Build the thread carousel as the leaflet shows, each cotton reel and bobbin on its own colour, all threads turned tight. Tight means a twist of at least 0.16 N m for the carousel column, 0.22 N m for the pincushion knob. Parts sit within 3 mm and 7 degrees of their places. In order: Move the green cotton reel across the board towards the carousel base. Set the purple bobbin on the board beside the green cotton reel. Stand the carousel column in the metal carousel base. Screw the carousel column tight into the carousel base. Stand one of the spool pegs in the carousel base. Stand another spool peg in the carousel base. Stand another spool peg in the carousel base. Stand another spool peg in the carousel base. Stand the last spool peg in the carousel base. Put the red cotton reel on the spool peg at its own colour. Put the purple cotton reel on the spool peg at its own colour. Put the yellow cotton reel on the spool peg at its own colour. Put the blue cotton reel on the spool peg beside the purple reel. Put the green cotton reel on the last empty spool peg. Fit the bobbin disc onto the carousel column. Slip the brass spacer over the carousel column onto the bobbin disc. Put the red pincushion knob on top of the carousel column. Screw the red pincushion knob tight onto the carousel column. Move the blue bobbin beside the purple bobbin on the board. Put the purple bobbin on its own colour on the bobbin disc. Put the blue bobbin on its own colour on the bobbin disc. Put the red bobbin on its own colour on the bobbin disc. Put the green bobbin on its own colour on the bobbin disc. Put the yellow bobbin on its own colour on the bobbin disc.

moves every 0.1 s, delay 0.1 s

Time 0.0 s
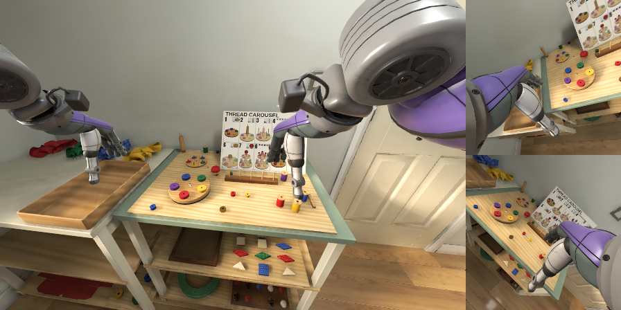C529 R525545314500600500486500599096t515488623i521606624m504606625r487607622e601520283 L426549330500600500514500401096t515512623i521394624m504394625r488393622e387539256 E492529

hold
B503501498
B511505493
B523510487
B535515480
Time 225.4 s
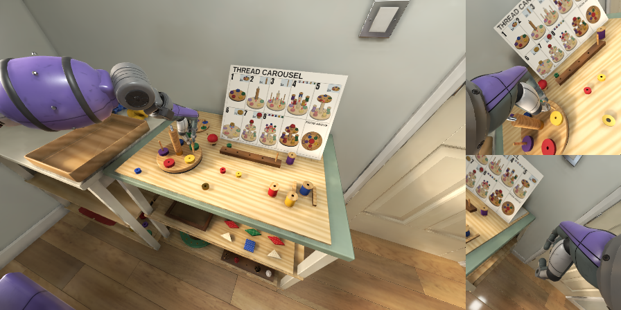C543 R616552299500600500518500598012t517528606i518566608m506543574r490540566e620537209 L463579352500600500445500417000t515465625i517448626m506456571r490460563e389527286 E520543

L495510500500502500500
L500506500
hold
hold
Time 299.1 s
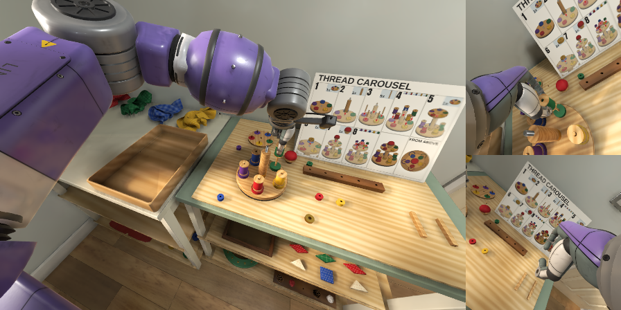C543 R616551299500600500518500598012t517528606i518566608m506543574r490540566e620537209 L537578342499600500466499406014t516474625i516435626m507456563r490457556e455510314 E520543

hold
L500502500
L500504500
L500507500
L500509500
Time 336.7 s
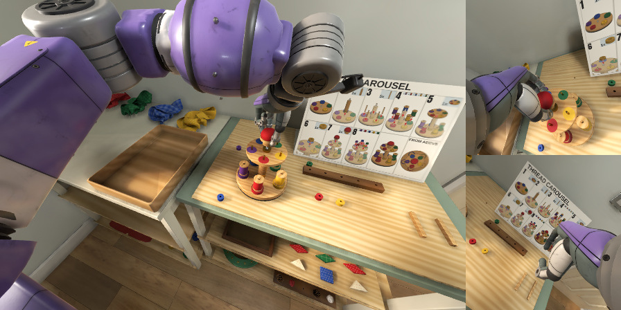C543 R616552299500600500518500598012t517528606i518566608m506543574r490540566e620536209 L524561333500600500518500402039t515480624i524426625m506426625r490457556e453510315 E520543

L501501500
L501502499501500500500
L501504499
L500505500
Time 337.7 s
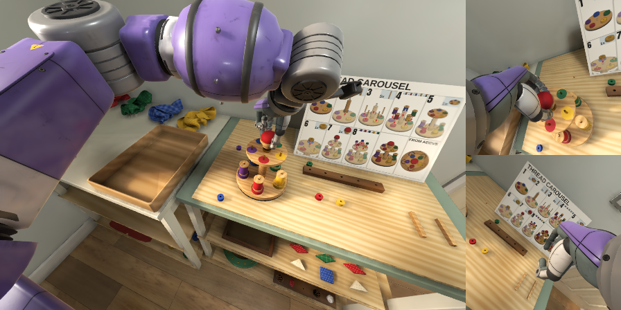C543 R616552299500600500518500598012t517528606i518566608m506543574r490540566e620536209 L524563333500600501518501402039t515480624i524426625m506426625r490457556e453511315 E520543

L500502500
L500502500501500500500
hold
hold
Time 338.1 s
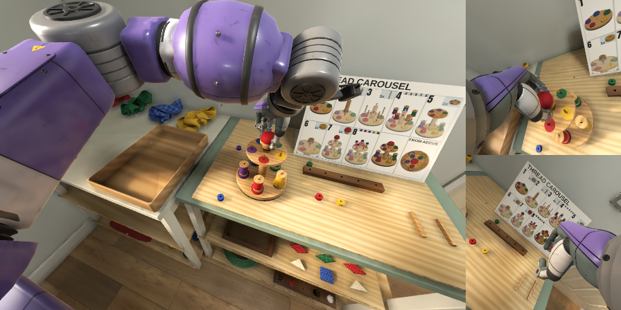C543 R616552299500600500518500598012t517528606i518566608m506543574r490540566e620536209 L524564333500600502518502402039t515480624i524426625m506426625r490457556e454512315 E520543

L500501500500517500500
L500501500499534500500
L499501500499547500500e456508498
L500501500500554500500
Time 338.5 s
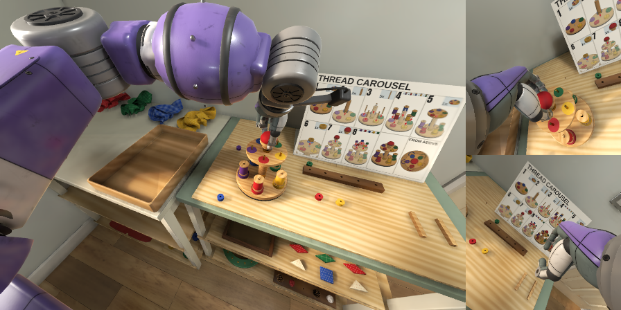C543 R616552299500600500518500598012t517528606i518566608m506543574r490540566e620536209 L524564333500600501476501403039t515480624i524426625m506426625r490457556e442514315 E520543

L499501499500555499500e456511493
L499501499499553499500
L499501499499552499500
L499501500499550499500
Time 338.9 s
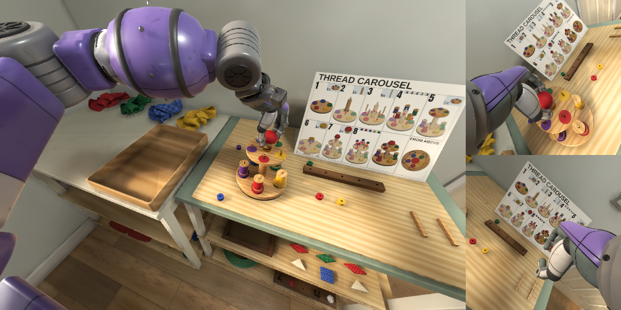C543 R616551299500600500518500598012t517528606i518566608m506543574r490540566e620536209 L524563333500600500414501449039t515480624i524426625m506426625r490457556e428518312 E520543

L499501500499548500500
L500501500500549500500e512523506
L500501500500550500500
L499501500499554500500
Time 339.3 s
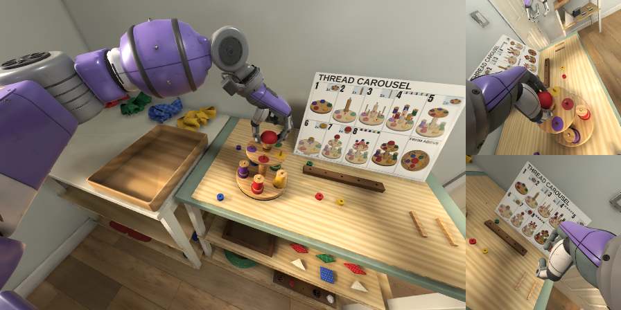C543 R616551299500600500518500598012t517528606i518566608m506543574r490540566e620536209 L524563333501600500401501516039t515480624i524426625m506426625r490457556e432527315 E520543

L499501500500557500500
L500501500500559500500e555501506
L500501500500559501500
L500501500500558501500e567489497
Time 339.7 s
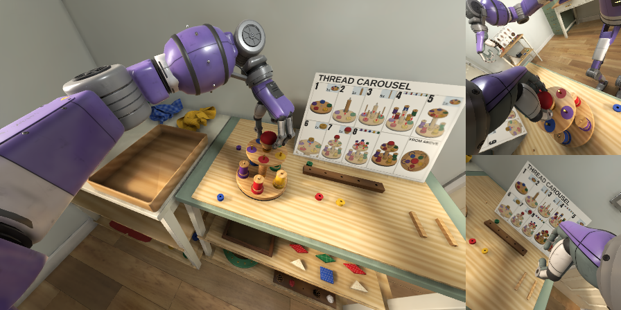C543 R616552299500600500518500598012t517528606i518566608m506543574r490540566e620536209 L524564333501600498446502584039t515480624i524426625m506426625r490457556e454529317 E520543

L500501500500556501500e564484491
L500501500501545501500e547474487
Re500498500 L500501499501533501500e535468487
Re500499500 L499501500501528501500e531466484
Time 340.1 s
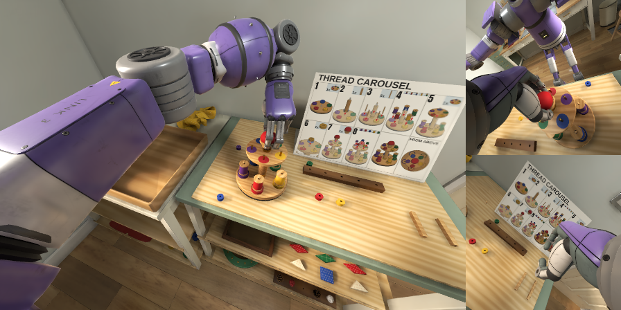C543 R616552299500600500518500598012t517528606i518566608m506543574r490540566e620536209 L524564333500600497510503600039t515482624i524428625m506428625r490457556e475519313 E520543

L499501501501526501500e532471481
L500501501502526501500e532475479
L499500501502527501500e532478477
L499500501501525500500
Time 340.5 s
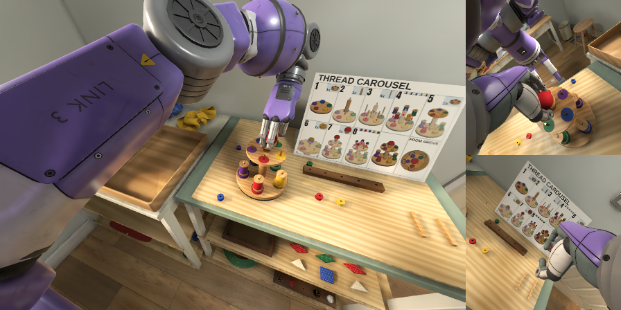C543 R616551299500600500518500598012t517528606i518566608m506543574r490540566e620537209 L524564333499600498546502589039t516482624i524428625m506428625r490457556e489509304 E520543

L499500501501516500500e512492491
L499500501501506501500
hold
hold
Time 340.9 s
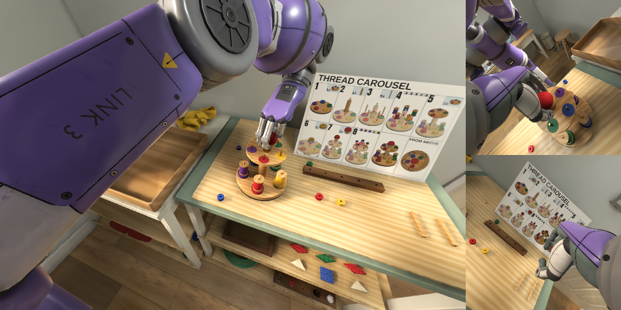C543 R616551299500600500518500598012t517528606i518566608m506543574r490540566e620537209 L524564333499600499558502581039t516482624i524428625m506428625r490457556e492507302 E520543

L499500501
hold
L499500501
L498500502
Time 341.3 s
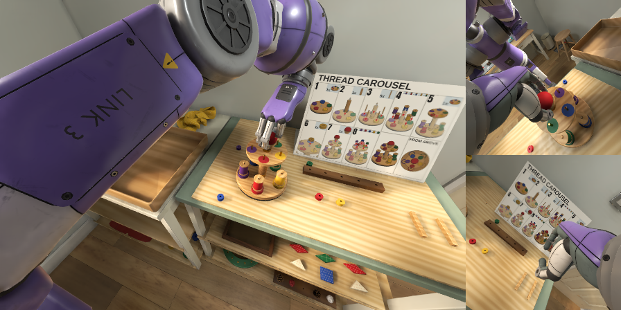C543 R616551299500600500518500598012t517528606i518566608m506543574r490540566e620537209 L524564333499600499558501581039t515482624i524428625m506427625r490457556e492507302 E520543

L498500501500501500500
L499500501
hold
hold
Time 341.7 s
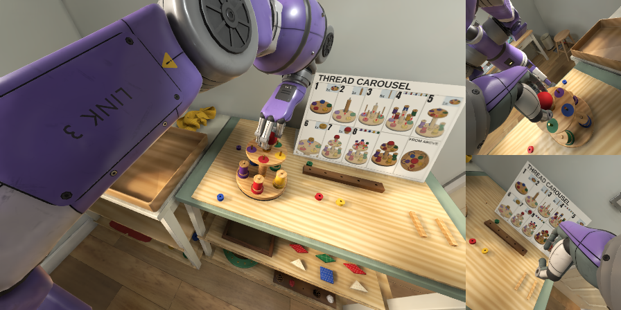C543 R616551299500600500518500598012t517528606i518566608m506543574r490540566e620537209 L524564333499600499559501581039t514481624i524428625m506427625r490457556e492507302 E520543

L499500501500499500500t500490499i500504500m500504499
L499500501500498500500t500499500i500501500m500501500
L499500501500497500500t500501500i500499500m500499500
L500500501501494500500t501502500i500498500m500499500
L500500500501483500500t501502500i500498500m500498500
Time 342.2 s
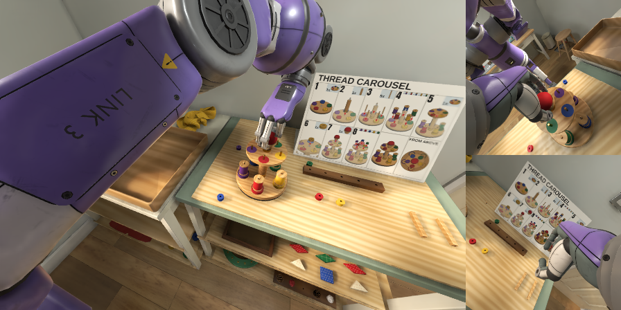C543 R616551299500600500518500598012t517528606i518566608m506543574r490540566e620537209 L524563333499600499557501582042t514483624i524427626m505426625r490457556e491507302 E520543

L500500500500470499500i500498500e475502513
L500500500500456499500m500499500e459502521
L500500500501447500500i500498500m500498500r500501503e442503524
L500500499500442500500e431504522
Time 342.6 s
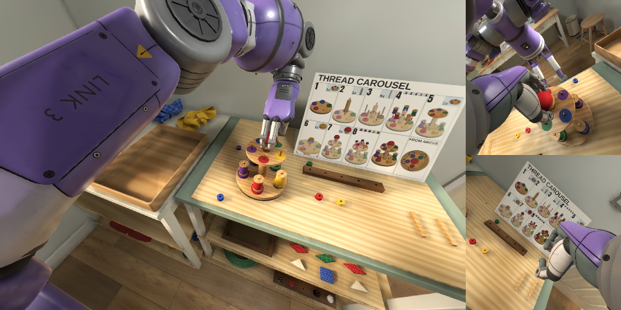C543 R616552299500600500518500598012t517528606i518566608m506543574r490540566e620537209 L524564333499600500510500600046t515485624i524424626m505423626r490457556e476508310 E520543

L500499500500440499500r500501504e424508517
L500499500500439499500m501500500r500501505e423512510
L500498500501439498500t500499500r500501505e429507502
L500499500501439498500r500501504
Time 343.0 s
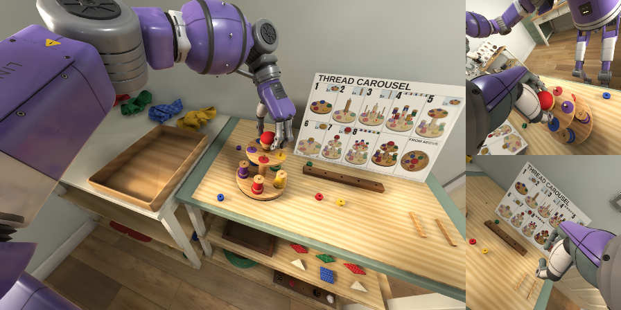C543 R616552299500600500518500598012t517528606i518566608m506543574r490540566e620537209 L524564333498600500431498573047t515485624i524423626m506422626r490459562e446511314 E520543

L501498500500441498500
L501499500500447498500e472466482
L501499500500450499500r500500501
L500499499500457499500e505448475
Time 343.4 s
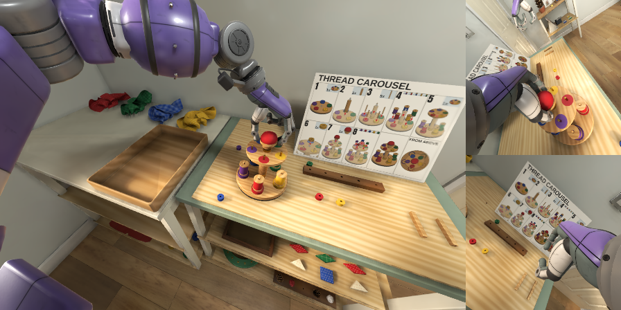C543 R616552299500600500518500598012t517528606i518566608m506543574r490540566e620537209 L524563334499600500400499507047t515484624i524422626m506422626r490460565e434503310 E520543

L500500499501465499500
L499500500501471500500e518463479
L499500500500472500500e512482489
L499501500500471500500e507494497
